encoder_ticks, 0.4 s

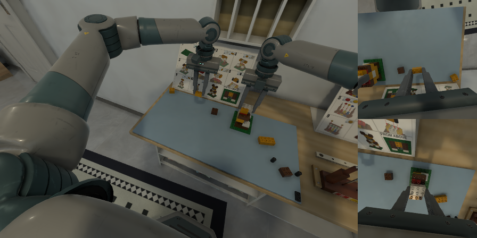R joints 94 13 -97 70 -80 87 57, 688 -39 115, -7 0 -100, 0 -100 0, 47. L joints 97 33 -96 88 96 -88 60, 667 188 144, -1 0 -100, -9 100 0, 30. Torso joints 575. Camera 123 35 578, 60 29 -75, 43 -90 0
3120,2196,940,2848,1133,3042,2692,47,3153,2419,952,3048,3142,1046,2728,30,575

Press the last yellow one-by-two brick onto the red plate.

3123,2201,941,2866,1130,3038,2704,60,3155,2425,954,3061,3137,1051,2735,0,574
